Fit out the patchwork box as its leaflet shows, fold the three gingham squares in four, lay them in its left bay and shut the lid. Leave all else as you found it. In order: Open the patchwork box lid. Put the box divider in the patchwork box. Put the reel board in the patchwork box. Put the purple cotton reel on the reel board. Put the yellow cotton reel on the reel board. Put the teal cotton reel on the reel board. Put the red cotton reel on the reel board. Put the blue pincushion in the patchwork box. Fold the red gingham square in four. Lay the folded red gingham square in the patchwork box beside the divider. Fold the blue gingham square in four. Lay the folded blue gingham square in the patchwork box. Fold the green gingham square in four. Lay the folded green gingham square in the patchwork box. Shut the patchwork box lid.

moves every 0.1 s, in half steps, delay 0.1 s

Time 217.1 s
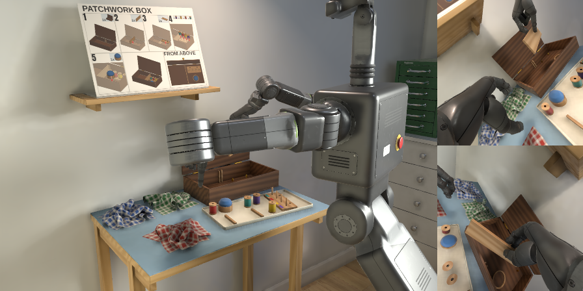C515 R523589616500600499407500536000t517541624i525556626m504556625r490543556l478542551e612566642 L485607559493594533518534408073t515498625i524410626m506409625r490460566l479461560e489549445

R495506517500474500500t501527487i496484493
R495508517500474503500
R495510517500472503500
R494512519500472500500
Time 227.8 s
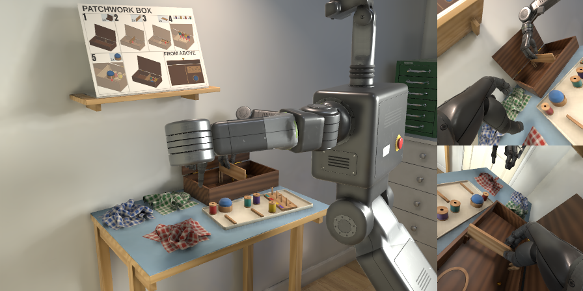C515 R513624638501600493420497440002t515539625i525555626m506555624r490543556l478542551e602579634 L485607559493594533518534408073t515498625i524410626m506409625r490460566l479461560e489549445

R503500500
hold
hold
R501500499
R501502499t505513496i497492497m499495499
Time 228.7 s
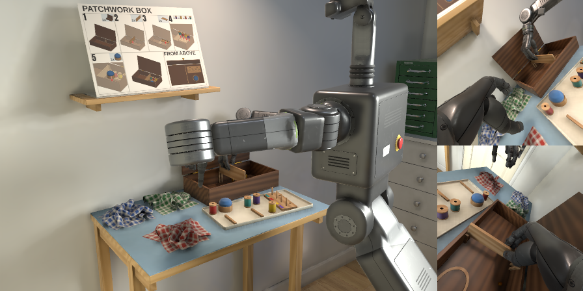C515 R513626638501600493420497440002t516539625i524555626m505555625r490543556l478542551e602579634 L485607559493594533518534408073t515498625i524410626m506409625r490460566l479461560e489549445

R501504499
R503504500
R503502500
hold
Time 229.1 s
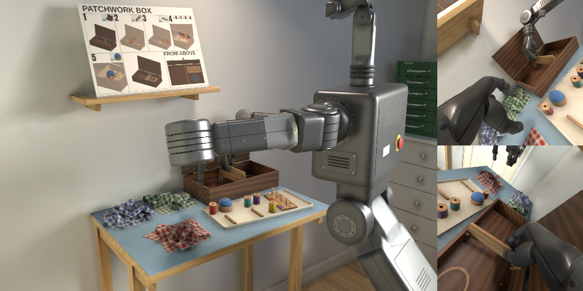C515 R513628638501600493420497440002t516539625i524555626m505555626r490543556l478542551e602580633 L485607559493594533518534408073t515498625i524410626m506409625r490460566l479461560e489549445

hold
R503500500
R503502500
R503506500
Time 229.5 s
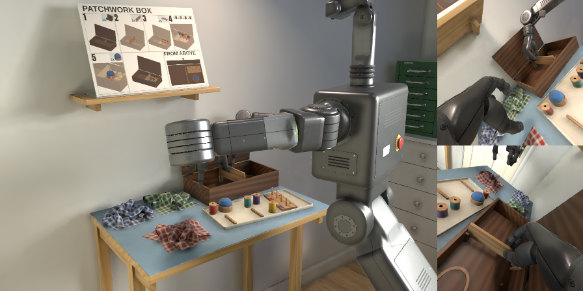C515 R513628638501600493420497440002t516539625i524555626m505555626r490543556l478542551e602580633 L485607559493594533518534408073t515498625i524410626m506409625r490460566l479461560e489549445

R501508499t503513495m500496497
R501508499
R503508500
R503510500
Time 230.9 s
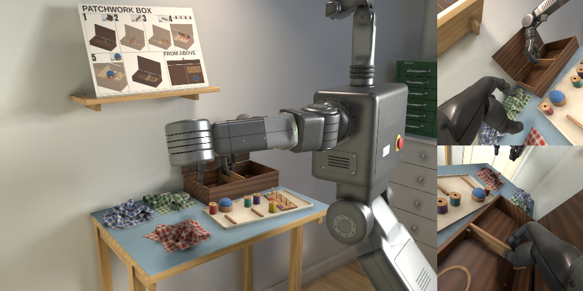C515 R513633638501600493420497440002t516539624i524555626m506555625r490543556l478542551e602582632 L485607559493594533518534408073t515498625i524410626m506409625r490460566l479461560e489549445

R503508500
R501508499
R501508499e497498500
R501506501
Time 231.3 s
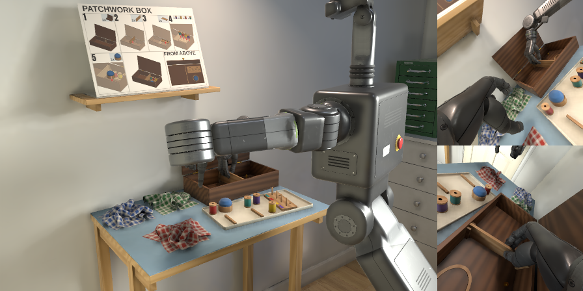C515 R513635638501600493420497440002t515539624i524555626m506555625r490543556l478542551e601583632 L485607559493594533518534408073t515498625i524410626m506409625r490460566l479461560e489549445

R501504501
R503502500
R503500500
hold
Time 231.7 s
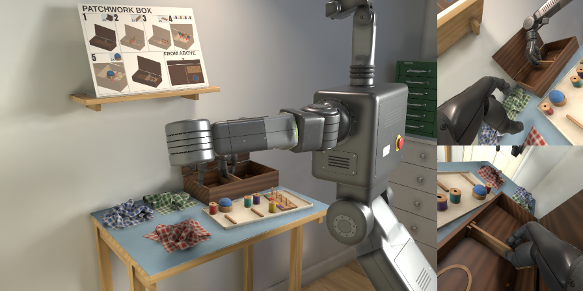C515 R513636638501600493420497440002t515539625i524555626m506555625r490543556l478542551e601583632 L485607559493594533518534408073t515498625i524410626m506409625r490460566l479461560e489549445

hold
R503500500t503519493i498489495m500493497
Rt503522491i497487494m500492496
R503502500
R503504500
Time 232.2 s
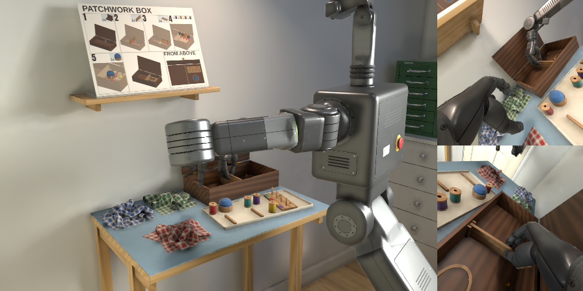C515 R513637638501600493420497440001t515539624i524555625m506555625r490543556l478542551e601583632 L485607559493594533518534408073t515498625i524410626m506409625r490460566l479461560e489549445

R503504500
hold
R503504500
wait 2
R503504500
R503506500
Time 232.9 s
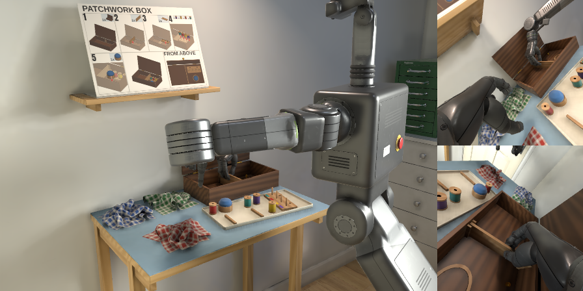C515 R513637638501600493420497440001t515539624i523555625m506555624r490543556l478542551e601583631 L485607559493594533518534408073t515498625i524410626m506409625r490460566l479461560e489549445

R503508500
R503510500
R503512500
R503514500
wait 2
R503510500
R503508500
R503504500
R503502500
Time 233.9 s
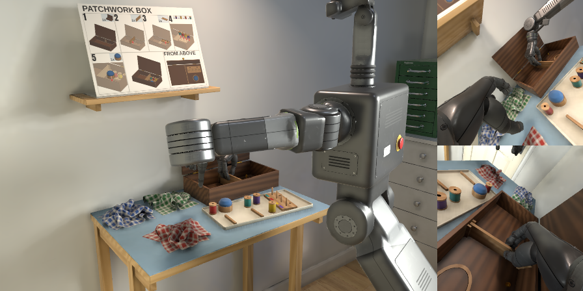C515 R513637638501600493420497440000t515539624i523554625m506555624r490543556l478542551e601583631 L485607559493594534518534408073t515498625i524410626m506409625r490460566l479461560e489549445

R503498500
R503494500
R503492500
R503490500
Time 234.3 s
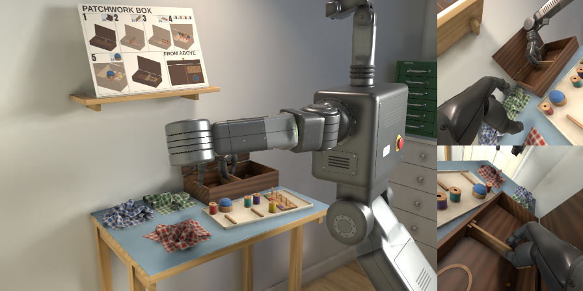C515 R513637638501600493420497440001t515539624i523555625m506555624r490543556l478542551e601583631 L485607559493594533518534408073t515498625i524410626m506409625r490460566l479461560e489549445

hold
hold
hold
R503500500t503525489i497485494m499491497
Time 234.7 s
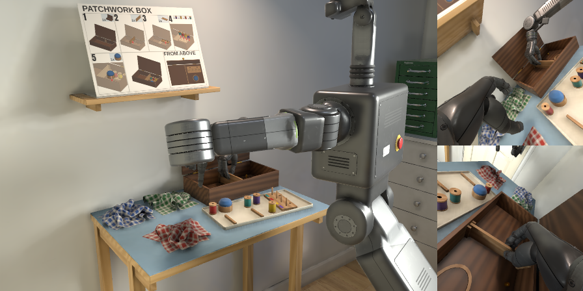C515 R513636638501600493420497440001t515539624i523555625m506555624r490543556l478542551e601583632 L485607559493594533518534408073t515498625i524410626m506409625r490460566l479461560e489549445

R501502499t504529487i497484493m499490496
R501506499t504529486m499489495
R503508500
R503508500
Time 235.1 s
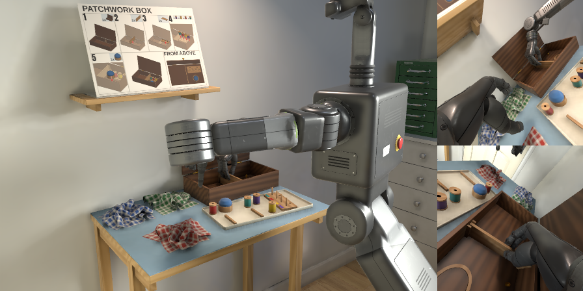C515 R513637638501600493420497440000t515539624i525554625m505554625r490543556l478542551e601583632 L485607559493594533518534408073t515498625i524410626m506409625r490460566l479461560e489549445

R504510498
R504514498
R503518500
R504520498
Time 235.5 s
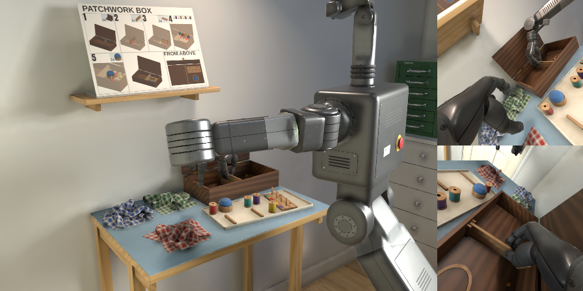C515 R513637638501600493420496440000t516539624i525554625m505554625r490543556l478542551e601583631 L485607559493594534518534408073t515498625i524410626m506409625r490460566l479461560e489549445

R504520498
hold
Rt503531485i495486494m500487493
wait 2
R503514500t504534482i496483492m499486492
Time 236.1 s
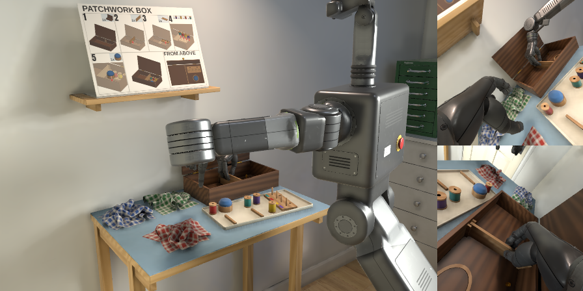C515 R513638638500600493420496440000t515540624i523555625m506554625r490543556l478542551e600583631 L485607559493594534518534408073t515498625i524410626m506409625r490460566l479461560e489549445

R503508500t504535482m499485492
R503502500t505535481i498482491m501485491
R501498501t504527487i503485493m502487493
Rt501509497i501495499m499495498
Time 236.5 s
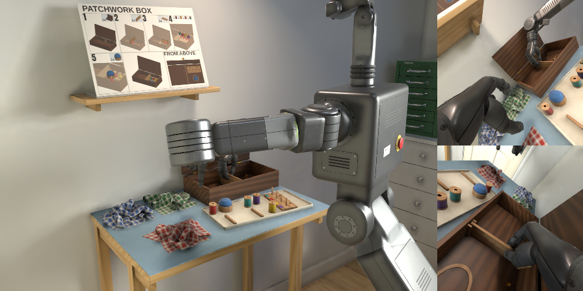C515 R513637638501600493420497440000t515540624i522555625m504555625r490543556l478542551e601583631 L485607559493594533518534408073t515498625i524410626m506409625r490460566l479461560e489549445

Rt499500500i496501500m499500500
R504498498t499499500i496501500m499501500
Rt499499500i498502500m499502500
Rt500498499i498502499m499502499
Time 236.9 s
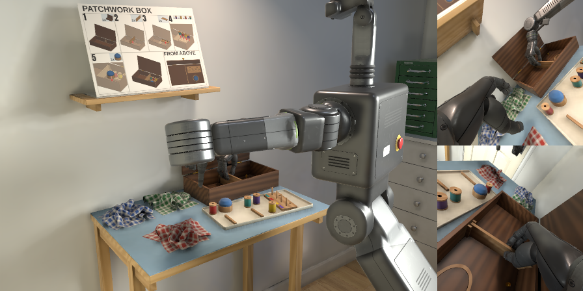C515 R513637638501600493420497440004t514537625i519557626m502556625r490543556l478542551e601583631 L485607559493594534518534408073t515498625i524410626m506409625r490460566l479461560e489549445

Rt500494500i499506500m500506500r500499501l500499501
Rt500490500i502509500m502510500r500499502l500500503
Rm502508500r500499505l500499504
Rt501495500i503504500m502504500r500499504l501497504
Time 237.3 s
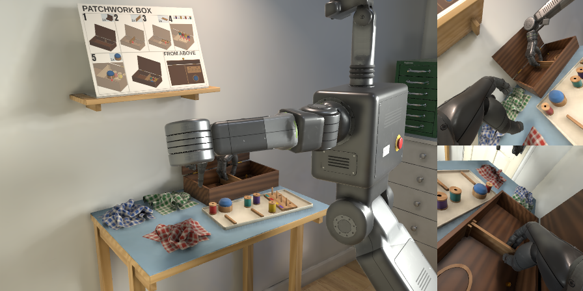C515 R513637638501600493420497440019t514530624i519564625m503564625r490542557l478542553e601583631 L485607559493594533518534408073t515498625i524410626m506409625r490460566l479461560e489549445

Ri503501500m503501500r500499507l501498505
Rr500499505l500500503
Ri502500500r500499504l500500503
Rr500500502
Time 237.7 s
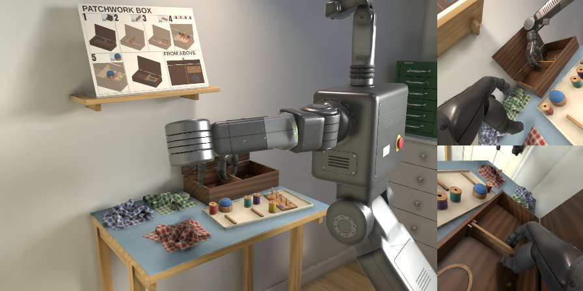C515 R513637638501600493420497440024t515527624i523566625m506566625r490541564l478540558e601583631 L485607559493594533518534408073t515498625i524410626m506409625r490460566l479461560e489549445

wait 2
R501492499t500497500i500503500m500503501
R501484499501500501500
R504470498
R507456498504502501500m500501500
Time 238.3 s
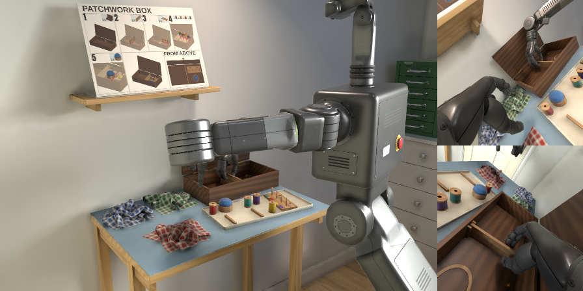C515 R513636638501600494420497440028t515525624i524568625m506568626r490541566l478539559e601583632 L485607559493594533518534408073t515498625i524410626m506409625r490460566l479461560e489549445

R507442496506504500500e519474521
R508434494507504501500t500498500i500502500m500502500
R511442491506508500500t500492500i500508500m500508500
R515456490504516501500t500487500i500513500m500513500
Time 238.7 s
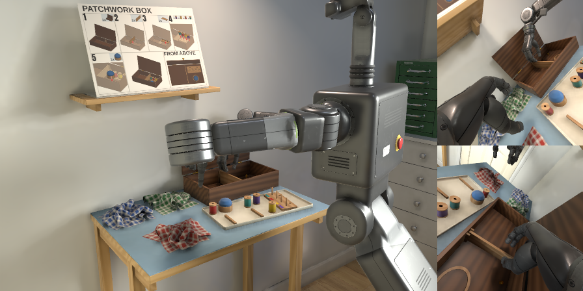C515 R514625638500600498419499442030t515524624i524569625m506570626r490541566l478539559e606579636 L485607559493594533518534408073t515498625i524410626m506409625r490460566l479461560e489549445

R521470487503526500500t500487500i500513500m500513500
R526478481500532500500
R533484476500536500500
R539486470500538500500
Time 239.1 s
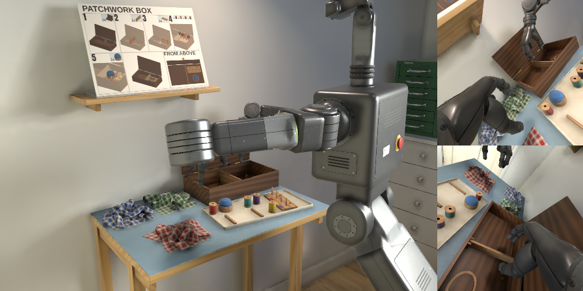C515 R517618635500600500410500456058t515511624i524583625m506584626r490541566l478539559e614577639 L485607559493594533518534408073t515498625i524410626m506409625r490460566l479461560e489549445

R543488466500538500500
R545488463500538500500
R545488463499536501500
R545490460497538500500
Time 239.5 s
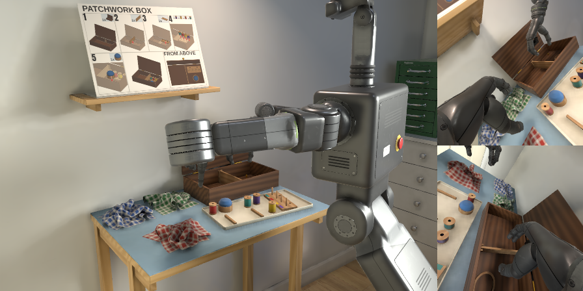C515 R526616628500600501402500482060t515509624i524584625m506584626r490541566l478539559e626577642 L485607559493594533518534408073t515498625i524410626m506409625r490460566l479461560e489549445

R545494460499538499500
R545494460499538499500
R545496460499538499500
R540496463500536500500t500498500i500502500m500502500e510502498
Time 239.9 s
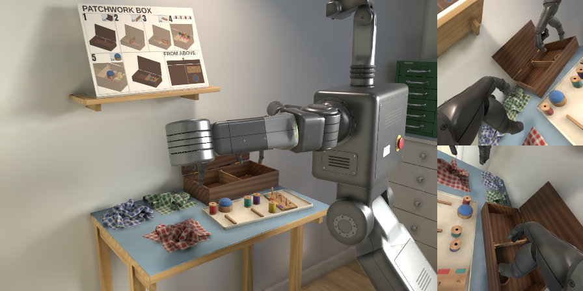C515 R535614620500600500400500510060t515509624i524584625m506585626r490541566l478539559e634578642 L485607559493594533518534408073t515498625i524410626m506409625r490460566l479461560e489549445

R536498465501536499500t500492500i500508500m500508500
R533498468503536497500t500487500i500513500m500513500
R529502469501538496500t500483499i500514500m500516499
R526506469503538494500t500485498i500514498m500514499
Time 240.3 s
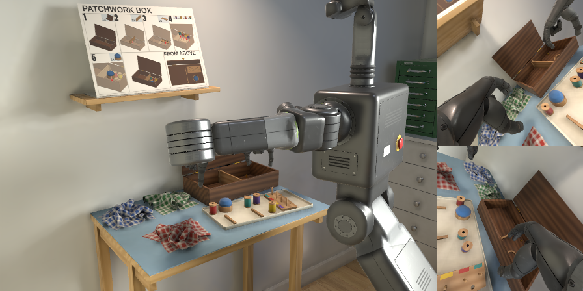C515 R543614613501600501407500536075t515502625i524592626m506592626r490541566l478539559e635579641 L485607559493594533518534408073t515498625i524410626m506409625r490460566l479461560e489549445

R526510469504536496500i500508499
R527512471504536496500
R527514471504536496500i500501500
R526518472504536496500
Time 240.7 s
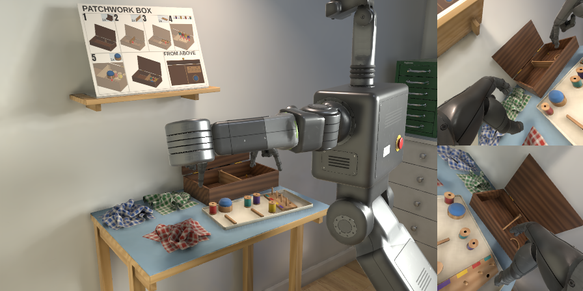C515 R549616607504600503420501560096t515488623i524606624m506606625r490541566l478539559e628584639 L485607559493594533518534408073t515498625i524410626m506409625r490460566l479461560e489549445

R525520471504536496500e455524480
R523522472504536496500e447488495
R520522472504534496500e434436515
R521522478504534496500e424408519
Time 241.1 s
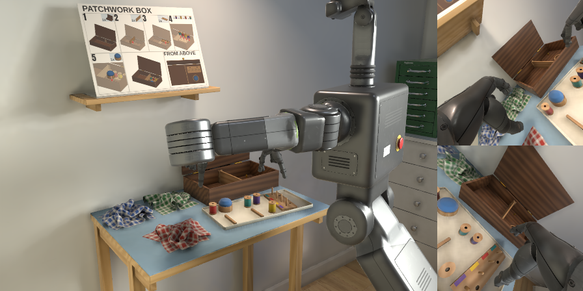C515 R554621600507600504439501579096t515487623i524606624m506606625r490541566l478539559e619588636 L485607559493594533518534408073t515498625i524410626m506409625r490460566l479461560e489549445

R518522484503532494500e430420508
R517520485503528494500e441442499
R512516487501522496500e453460492
R510512490501516499500e466476493
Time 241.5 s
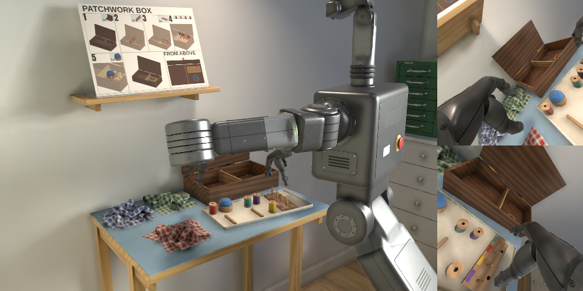C515 R558625596512599505458500591096t515487623i524606624m506606625r490541566l478539559e604572637 L485607559493594533518534408073t515498625i524410626m506409625r490460566l479461560e489549445

R507508493501510499500e479488494
R506504497501506499500e487494496
R504500498
hold
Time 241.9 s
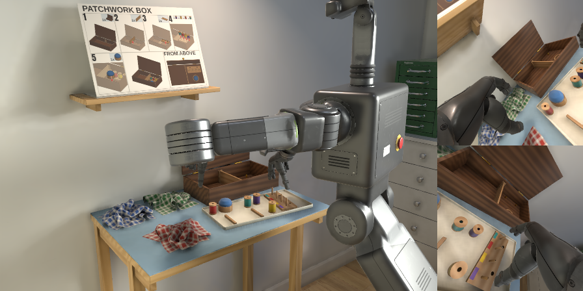C515 R559627595513599505466499594096t515487623i524606624m506606625r490541566l478539559e599568636 L485607559493594534518534408073t515498625i524410626m506409625r490460566l479461560e489549445

hold
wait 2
Ri499500500m500498501
Ri497500500m499482498
Ri494500500m498453483
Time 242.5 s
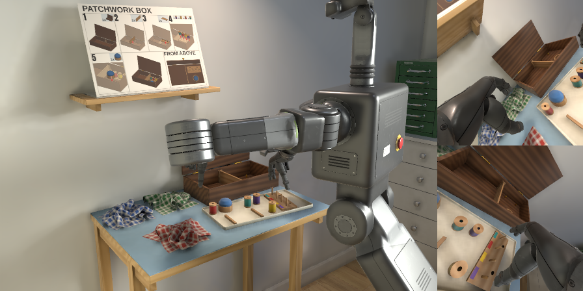C515 R559628595513599505466500594096t515487623i523606624m506604625r490541566l478539559e599568636 L485607559493594534518534408073t515498625i524410626m506409625r490460566l479461560e489549445

Ri493500499m500444459
Rm501460454
Rm502484467
hold
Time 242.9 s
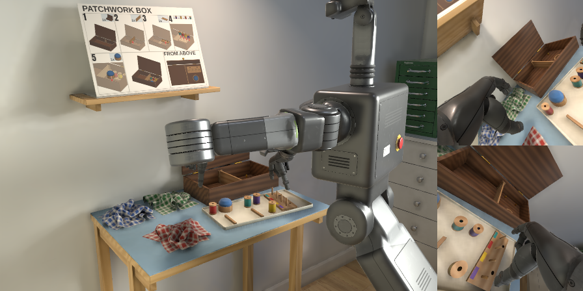C515 R559628595513599505466500594073t515487623i516605623m506545582r490541566l478539559e599568636 L485607559493594534518534408073t515498625i524410626m506409625r490460566l479461560e489549445

hold
hold
R501500501t500509502i499490502e499492501
R501502501t500514502i499484502e496488502
R503502500t500517501i499483501e493484502
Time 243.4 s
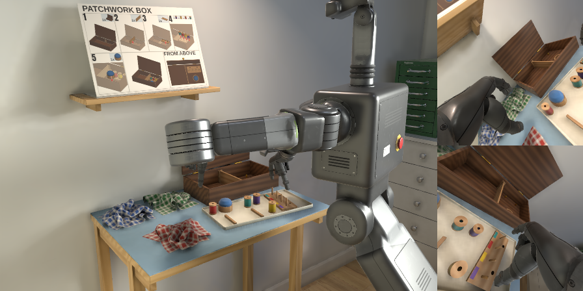C515 R559628595513599505466500594070t515489623i515604624m506543575r490541566l478539559e599568636 L485607559493594533518534408073t515498625i524410626m506409625r490460566l479461560e489549445

R503504500t500512500i500487500e492484500
R501506499t500511500i500494500e492486500
R501506501i500494500e493486499
R501506501t500506500i500495500m500500499e493486499
